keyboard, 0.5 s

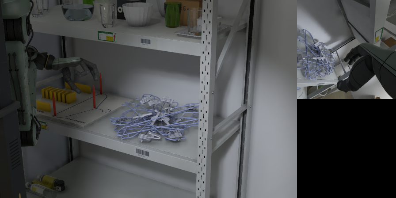R -265 624 1888, 58 80 -15, 77 -49 39, 70, tips 20 12 149, 31 101 150, 8 101 150, -13 48 80. Base. Camera 901, 0 35 94, 100 1 0

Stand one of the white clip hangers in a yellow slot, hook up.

> a1 w1 x1 B 12 -1 -3.2
